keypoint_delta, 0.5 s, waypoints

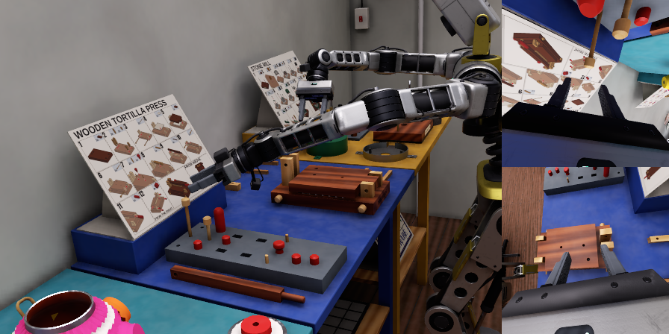R 154 406 1600, -23 76 -61, -93 0 36, 56. L -184 458 1241, -93 37 -1, 2 2 -100, 52. Base. Camera 643, -3 33 95, 100 9 0

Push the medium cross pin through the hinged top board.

R501500499503501500495501503 L488520500500500505500500496 B500500500
